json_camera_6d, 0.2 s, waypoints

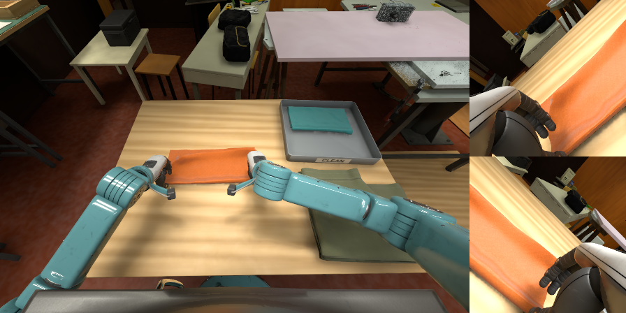R 59 57 610, -1 50 87, -3 -87 50, 30, tips 15 24 124, 21 69 126, 4 69 125. L -221 70 602, -1 50 87, 5 87 -50, 30, tips 15 -24 124, 21 -69 125, 4 -69 125. Base. Head 0 55. Camera 1302, 0 -57 -82
{"right": {"position": [0.059, 0.057, 0.610], "rotation": [-1.000, 0.020, -0.017, -0.026, -0.866, 0.500], "gripper": 0.030, "thumb": [0.015, 0.024, 0.124], "index": [0.021, 0.069, 0.126], "middle": [0.004, 0.069, 0.125]}, "left": {"position": [-0.221, 0.070, 0.602], "rotation": [0.999, -0.041, 0.035, 0.053, 0.866, -0.496], "gripper": 0.030, "thumb": [0.015, -0.024, 0.124], "index": [0.021, -0.069, 0.125], "middle": [0.004, -0.069, 0.125]}, "base": [0.000, 0.000, 0.000], "head": [0.000, 0.961]}

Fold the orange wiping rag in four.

{"right": {"position": [0.059, 0.063, 0.618], "rotation": [-1.000, 0.020, -0.017, -0.026, -0.866, 0.500], "gripper": 0.030, "thumb": [0.015, 0.024, 0.124], "index": [0.021, 0.069, 0.126], "middle": [0.004, 0.070, 0.126]}, "left": {"position": [-0.221, 0.074, 0.611], "rotation": [0.999, -0.041, 0.035, 0.053, 0.866, -0.497], "gripper": 0.030, "thumb": [0.015, -0.024, 0.124], "index": [0.021, -0.069, 0.125], "middle": [0.004, -0.070, 0.125]}, "base": [0.000, 0.000, 0.000], "head": [-0.002, 0.960]}
